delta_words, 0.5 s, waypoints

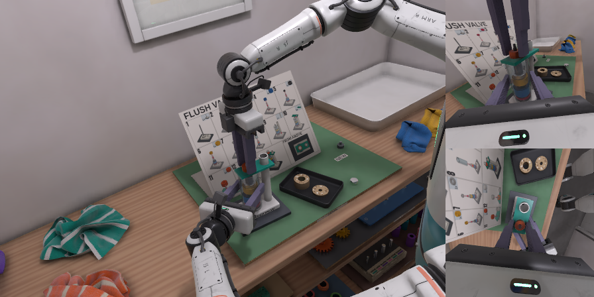R -13 492 656, 0 100 0, 48 0 -87, 34. L -14 568 656, 41 20 89, 91 0 -42, 56. Base. Camera 682, -9 55 83, 99 15 0

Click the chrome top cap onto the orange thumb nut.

R left 1 down 3 cw 1 open 4 L right 0 tipnear 1 open 19 B500500500
